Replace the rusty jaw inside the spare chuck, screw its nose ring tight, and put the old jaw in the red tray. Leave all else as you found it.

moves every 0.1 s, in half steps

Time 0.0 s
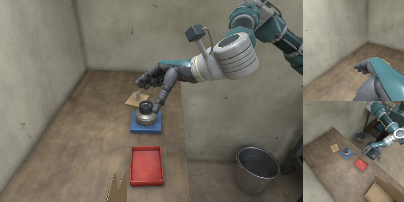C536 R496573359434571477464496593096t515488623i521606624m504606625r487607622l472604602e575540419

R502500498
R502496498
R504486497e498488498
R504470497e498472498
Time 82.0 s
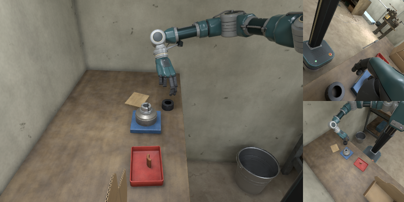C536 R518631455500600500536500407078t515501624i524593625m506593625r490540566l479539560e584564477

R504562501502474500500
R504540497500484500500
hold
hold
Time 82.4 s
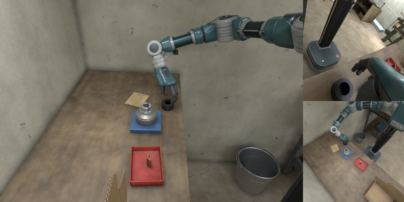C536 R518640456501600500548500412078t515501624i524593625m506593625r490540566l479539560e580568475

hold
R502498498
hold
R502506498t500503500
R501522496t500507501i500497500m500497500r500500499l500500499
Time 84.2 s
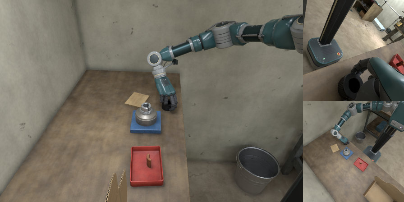C536 R519653455500600500548500412059t515510624i523584625m507584625r490540566l479539560e578573472

Rt500509500i500496500r500500499l500500499
R502498498500498500500t501520497i499493499m500493498r500500497l500500498
Rt502533493i499486498m500487496l501500497
R504498497502498500500t502533492i499485498m499485496r500500497
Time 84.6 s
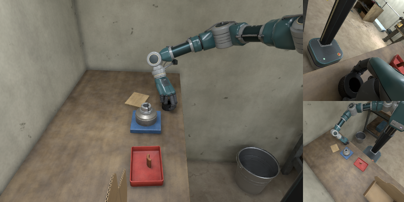C536 R519653455500600500549500413052t515514624i523581625m506581625r490540564l479539558e578573472

Rt502534491i499481497m499481495r500500497l501501497
R502494498500496500500t502532492i499482497m499482496r500500497
R502470498t502529493i499484497m500483496r500500497l500500498
R502444498500494500500t502526494i499486498m500486497r500500497l500500498
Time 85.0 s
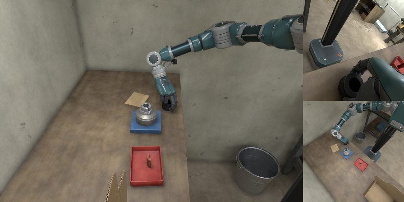C536 R519651455500600500551500414051t515514624i524580625m506581625r490540561l479540555e578573472

R504424497500482500500t501522496i499489499m500488498l500500498e502468510
R503416495500468500500t501520497i499490499m500490498r500501497l500501498e489468504
R501412496500462500500t501518497i499491499m500491498l500501498e486470501
R499414496500460500500t501516497i499492499e485472499
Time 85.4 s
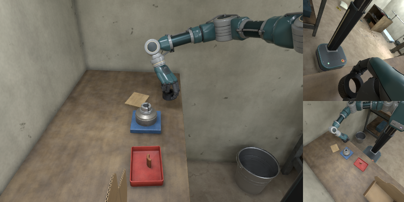C536 R519635455500600500566501425052t515514624i524580625m506581625r490541558l479540552e577566474

R494422489500460500500t501516498r499501499l500501499
R485432478500460500500t501518497i499491499m500490498
R469450459500460500500t501522497i499489499m500489498r499501499l500501499
R453468440500460498500t501524496m500488498r500502499e432492457
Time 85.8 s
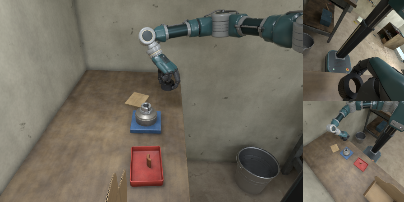C536 R515621451499600500585501447052t515513624i524580625m506581625r490541557l478541551e571562471

R439488423502462498500i499488499e412482440
R430498416502464500500m500488497e406480427
R427502413500464502500i499489499e405488415
R432504416500464500500t502523496e416492407
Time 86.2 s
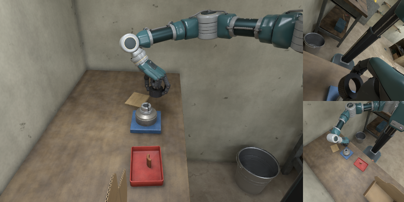C536 R501620435500600500596500472052t515514624i524580625m507581625r490543556l478542551e553559457

R450514435500466500500e434494418
R469524459500470502500t502522497m499489498
R488518482500482502500
hold
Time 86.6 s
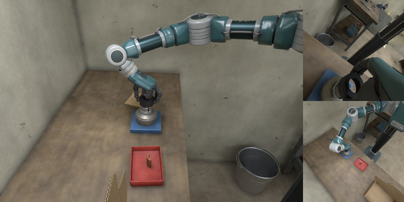C536 R493624425500600500600500492052t515514625i524580626m506581625r490543556l478542551e544559444

Rt502521497i499490499
hold
R504500497
R500510498503500504500
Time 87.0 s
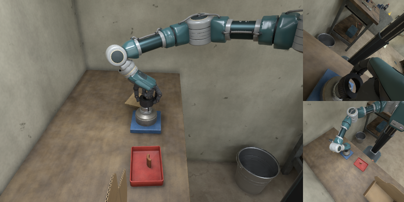C536 R493624425500600500600500492052t516513625i524580626m506580626r490543556l478542551e544559444

R498518500505500503500
R500522500
R502522498502500502500
R504518497
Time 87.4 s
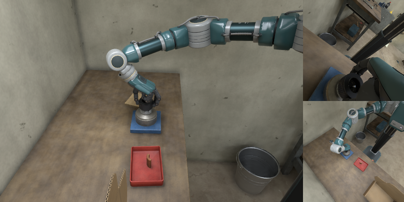C536 R492629425498600502600502492052t516513625i524580626m506580626r490543556l478542551e543561443

R504512497t500521496
R504508497
R504506497500502500500
R504504497498514498500
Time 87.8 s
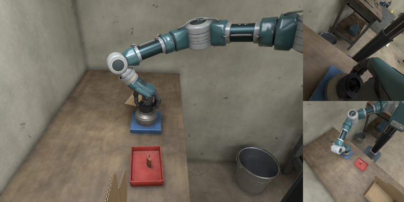C536 R493632425498600503600502492052t515514624i524580626m506580625r490543556l478542551e543563442

R504500497495532497500
R504500497496564499500
R504500497498594502500e529508543
R504500497500612502500
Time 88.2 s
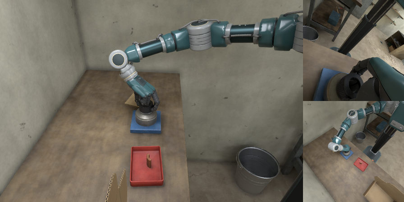C536 R493632425500600500587501452052t515513624i524580626m506580625r490543556l478542551e546565447

R504500497500616502500
R504500497498616500500e573506579
R502500498498614502500
R502500498500614502500
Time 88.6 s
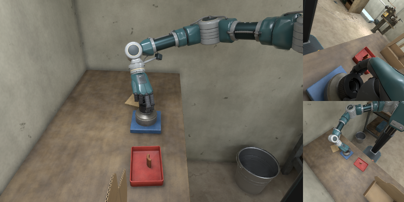C536 R493632425500600500524500403052t515513624i524580626m506580625r490543556l478542551e561565463

R502500498500614502500e585488564
R502500498500606502500
R502502500500596502500e559472539
R502502500500584502500
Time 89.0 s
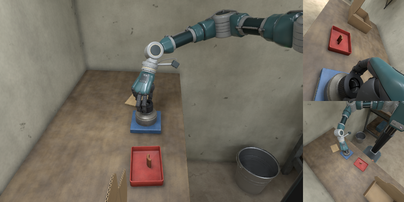C536 R493632425500600501451500413052t515513624i524580626m506580625r490543556l478542551e576561474

R502500500500572500500
R502502500500564500500t502522497i498490499m500489498
R504502499500562500500e512480508
R504502499502562500500
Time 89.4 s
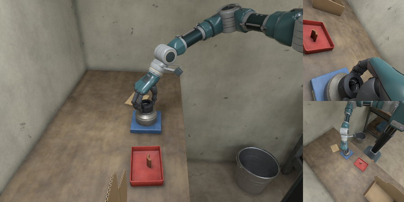C536 R493632425499600500416499446052t515514624i524580626m506580625r490543556l478542551e581557477

R504502497502562500500
R504502499502564500500
R504502499500568500500
R502502500502580500500e475516487
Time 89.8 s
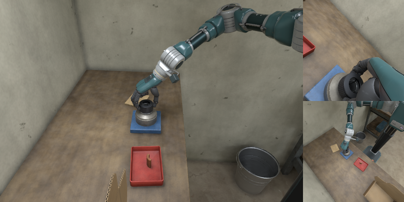C536 R493632425499600500401499488052t515514625i523580626m506581626r490543556l478542551e580558477

R502502500502596498500
R502502500502608498500
R502502500502614500500e429528453
R504502499502616500500
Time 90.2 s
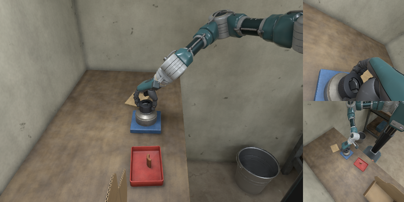C536 R493632425499600499418500557052t516513625i523580626m506580626r490543556l478542551e570563470

R504502499502616498500
R504502499502616498500e429530431
R504502499502616498500
R504502499502616498500e443522432
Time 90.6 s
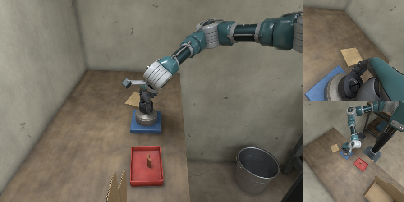C536 R492632425498600500486500599052t515513625i523579626m506580626r490543556l478542551e556569457

R505502497499616496500e444498436
R505502497499616496500e445472442
R505500497500612498500e451462449
R504500497500578498500e468472466
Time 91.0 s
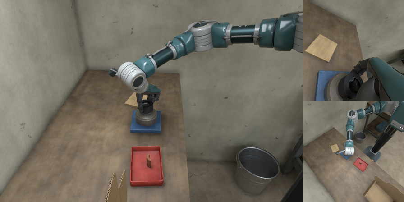C536 R493632425499600500563500578052t515513625i523579626m506580625r490543556l478542551e546565445

R504500497500534498500
hold
hold
Rt501513499i499494500m500494499
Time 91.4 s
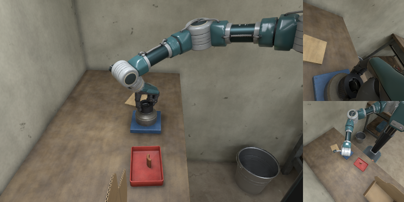C536 R493632425499600501574500568052t515513625i523579626m506580626r490543556l478542551e544564444

R505498497t500502500i500499500m500499500e498490498
Rt500499500i500501500m500501500e495486497
R504498497500492500500t500499500i500502500m500502500
R503500495500456500500t500499500i500502500m500502500e502484508
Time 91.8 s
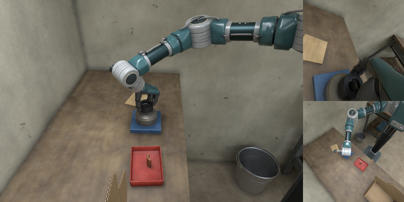C536 R493632425499600500570500571056t516510625i523581626m506582626r490543556l478542551e544561444

R504500497500418500500t499498500i500503500m500503500
R504498499500398500500t499497500i500504500m500504500r500498502l500499502
R504498499500394500500r500499504l500499503e527472543
R502498498500392500500t500499500r500497505l501498506
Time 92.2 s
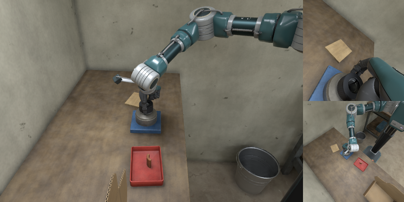C536 R493632425499600500505500600063t515508625i523585626m506586626r490542559l478541553e548556451

R502498498500392500500r500499506l500500504
R502498498500392500500r500500504l500500502
R502498498500392500500r500501504l500500502
R502498498498392500500r500500502
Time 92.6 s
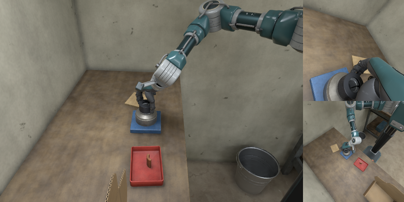C536 R493632425500600501433499574063t515508625i523585626m506586626r490541564l478540557e559552463

R502498500498392500500r500500502e575484558
R502498500498392500500r500499501l500500502
R502498498498396500500e561484539
R502498498498408502500
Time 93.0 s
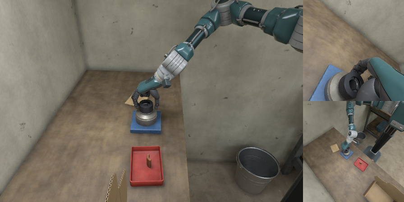C536 R493632425500600501400500507063t515508625i523585626m506586626r490540566l478540559e572549473

R500498500498422500500l501499501
R500500500498430500500
R500498500498440500500e497472496
R500496500498448502500
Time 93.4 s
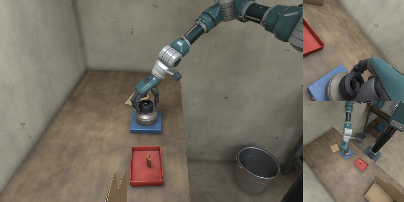C536 R493632425500600500408500460063t515508625i523586626m506586626r490540566l479539560e576544475

R500496500500454502500e498496498
R500498498500454500500e505530505
R502500498500452500500
R504498497500444500500e502550500
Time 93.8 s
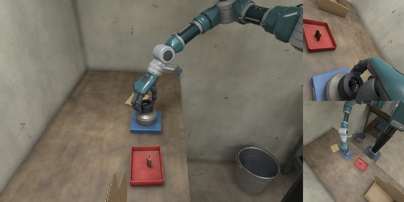C536 R493632425500600501427500432063t515508625i523586626m506586626r490540566l479539560e576547475

R504498497500436500500
R504498497498428500500
R501496496498414500500
R501498496500400500500
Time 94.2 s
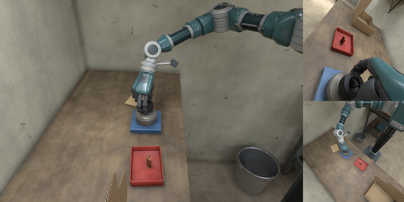C536 R493632425500600500474500404063t515508625i523586626m506586626r490540566l479539560e571556472

R501498496500392500500e423522442
R501500496500390500500
R502498498500390500500e412510420
R504500497502390500500
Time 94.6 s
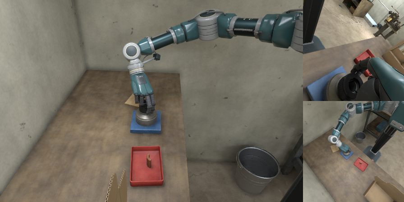C536 R493632425499600499549499413063t515508625i523586626m506586626r490540566l479539560e556559459

R504498499502390502500
R504498499504390499500e441498420
R502498500504390499500
R500496498504398501500
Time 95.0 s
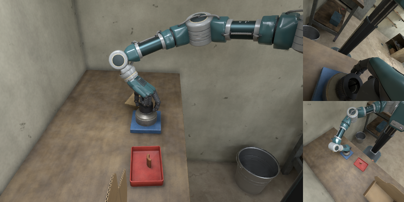C536 R493632425500600499596500472063t515508625i523586626m506586626r490540566l479539560e544559445

R502498500504434499500
hold
hold
R502498500502500502500
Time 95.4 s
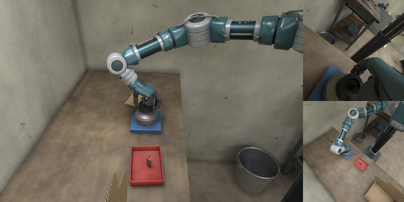C536 R493632425500600500600500492063t515508625i523586626m506586626r490540566l479539560e542559441

hold
hold
Rt500501500i500499500m500497500
Rt500507500i500493500m500495500
R502500498500502500500t500509500i500491500m500495500
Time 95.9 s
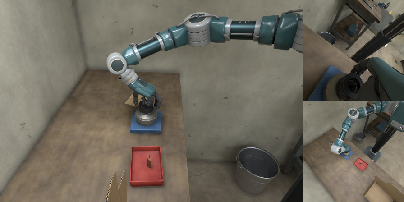C536 R493632425500600500600500492059t515509625i523584626m506584626r490540566l479539560e542559441

Rt500503500i500496500m500495500
R504498497500502500500t500499499i500500499m500499499
R504498497500502500500t501512498i499494499m500493498r500501499l500500499
Rt502527495i499487498m500488497r500500497l500500497
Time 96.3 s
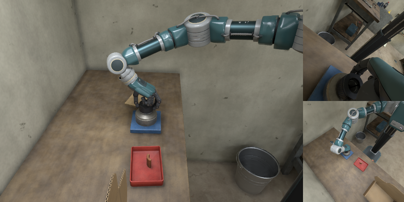C536 R493632425500600500600500490054t515511624i524581625m506581625r490540566l479539560e542559441

R502498498500508500500t503535492i499483497m500484496l501500497
R504498497500542502500r500500497e506500511
R504498497500580502500i498482497m499483496r500500497l501501497
R504498499500600500500t503530494i498484498m499484497
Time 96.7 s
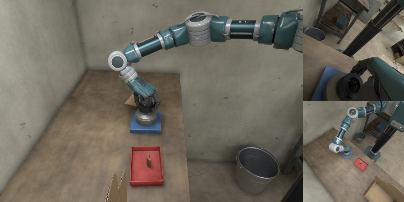C536 R493632425499600501593501463051t515513624i525579625m507580625r490540562l479539556e544559444

R504498499500606500500t502527495i498486498m499486497r500500497e543506561
R504498497500608500500t502523496i498488499m500488498r500500497l500500498
R504498497500610502500t502520497i498490499m500490498l500500498
R502500500500610502500t502517498i498491499m500492498r500501498l500500498e577492576
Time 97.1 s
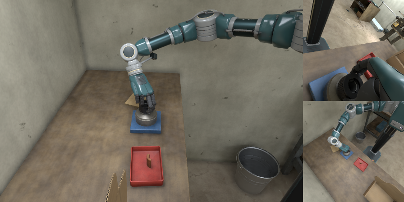C536 R493632425500600501541501409052t514513624i524579625m506580625r491540559l479540553e555560459

R504500499500608502500t502515498i499492499l500501498
R502500500500608502500r499501499
R502500500500606502500t503518498i499491499r499501499e576478552
R504498499498592502500t503521497i499490499m500490498l500501499
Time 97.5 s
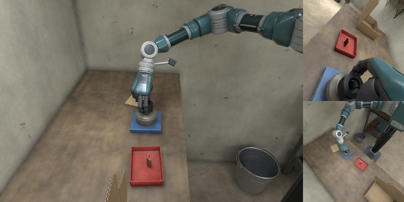C536 R493632425500600501465501406052t514513624i524579625m506580625r490541557l479541552e571556472

R504500499500576502500t503523497i498488499m500489498r500501499e537466523
R504500499502568502500r500501499
R504500497502562502500i498488498
R504500497500556500500t502522496r500501499
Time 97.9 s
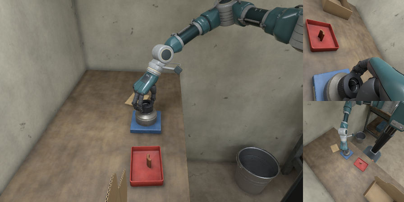C536 R493632425500600500424500435052t515513624i524580626m506580625r490542556l478542551e576549475

R505500497500550500500
R505500497500550500500
R505502497502554500500
R504502497502562498500
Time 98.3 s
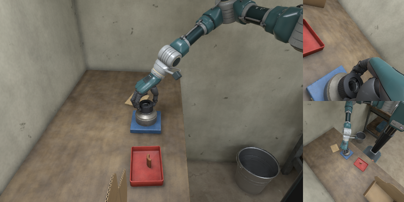C536 R493632425499600500406500467052t515514624i524580625m506580625r490543556l478542551e577548476

R504500497500568500500
R504500497500578500500t503520497
R504502497502592500500
R504502497502604498500
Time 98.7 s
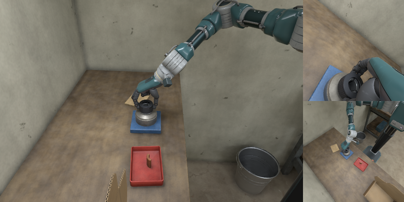C536 R493632425499600500402499521052t515513624i524580625m506580625r490543556l478542551e573552474

R504500497502608500500e429520453
R504500497502610500500
R504500497502610498500t501521497e426520440
R504500497502610498500
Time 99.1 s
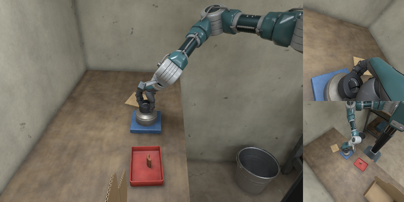C536 R493632425499600499445500584052t515513624i523580625m506580625r490543556l478542551e560557463

R504500497502610498500e438524435
R504500497502610498500t502523496
R504500497500610498500
R504500497500610498500e462526444
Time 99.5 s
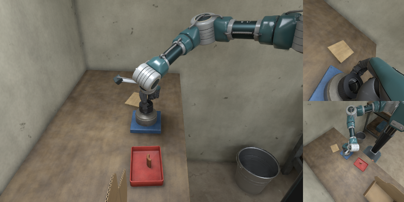C536 R492632425498600500520500598052t514513624i523579625m506580625r490543556l478542551e549562451

R505500497500610498500e461500447
R505500495500594498500e467480458
R503498495500554498500
hold
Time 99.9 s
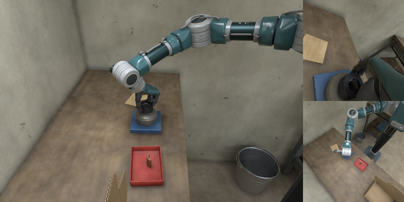C536 R493633425499600501573500568052t514513624i523579625m506580625r490543556l478542551e544561444

hold
hold
hold
Rt502513499i499493500m501493499e497494496
Rt500502500i500499500m500499500
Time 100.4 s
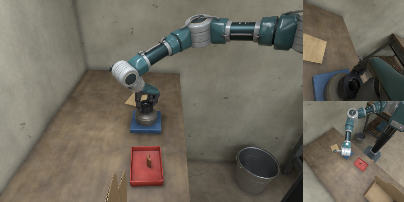C536 R493632425500600500573500568052t515513624i524579625m506580625r490543556l478542551e543560443

Rt500499500i500501500m500501500e494488493
R504500497500492500500t499499500i500501500m500501500
R502500498500456500500t500498500i500502500m500502500
R502500500500418500500i500502500m500502500e513476526
